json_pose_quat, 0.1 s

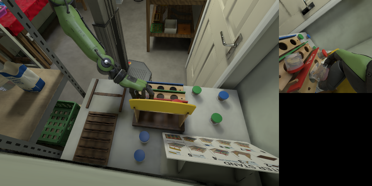R 406 -658 199, 33 -34 -88, 94 19 28, 45, tips 15 16 124, 24 76 125, 6 76 125, -10 42 57. Base. Camera 511 -930 741, -21 48 -85, 95 32 -6
{"arm": {"position": [0.406, -0.658, 0.199], "rotation": [0.246, 0.635, 0.732, -0.020], "gripper": 0.045, "thumb": [0.015, 0.016, 0.124], "index": [0.024, 0.076, 0.125], "middle": [0.006, 0.076, 0.125], "ring": [-0.010, 0.042, 0.057]}, "base": [0.000, 0.000, 0.000]}

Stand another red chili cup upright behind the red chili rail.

{"arm": {"position": [0.407, -0.657, 0.199], "rotation": [0.246, 0.631, 0.735, -0.021], "gripper": 0.030, "thumb": [0.016, 0.028, 0.122], "index": [0.023, 0.070, 0.125], "middle": [0.006, 0.071, 0.124], "ring": [-0.010, 0.043, 0.056]}}
